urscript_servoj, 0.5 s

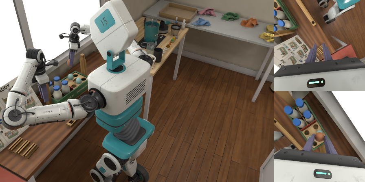R joints 105 27 -96 74 -76 81 -6, 581 -116 230, 14 17 -97, 80 -61 1, 42. L joints 119 68 -80 122 -60 114 -44, 310 290 323, 0 0 -100, -96 28 0, 26. Torso joints 360. Base. Camera -592 800 1184, 42 -64 -64, -81 -59 6
servoj([1.8302, 0.4750, -1.6804, 1.2943, -1.3349, 1.4190, -0.1061]) # right
rq_move(171) # right
servoj([2.0687, 1.1849, -1.3976, 2.1367, -1.0412, 1.9818, -0.7696]) # left
rq_move(204) # left
set_torso([0.360])
set_base([0.000, 0.000, 0.0000])

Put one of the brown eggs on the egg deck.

servoj([1.6607, 0.3401, -1.7020, 1.1962, -1.3983, 1.2818, -0.2717]) # right
rq_move(175) # right
servoj([2.0688, 1.1854, -1.3972, 2.1374, -1.0401, 1.9814, -0.7689]) # left
set_base([0.000, 0.000, 0.0001])
